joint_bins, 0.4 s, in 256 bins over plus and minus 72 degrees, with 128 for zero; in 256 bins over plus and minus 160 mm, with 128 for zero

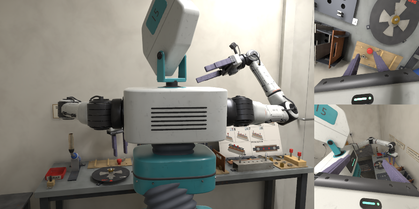R joints 70 62 -17 103 -30 90 -8, 311 -184 500, -13 94 -31, 93 1 -36, 128. L joints 87 38 -92 83 -92 83 -102, 541 210 69, 4 -4 -100, -54 84 -5, 52. Torso joints 361. Base. Camera -735 133 485, 99 -10 -11, -10 -99 0

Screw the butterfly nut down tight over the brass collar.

128 128 128 128 128 128 128 255 128 115 128 106 130 132 84 109 128 128 128 128
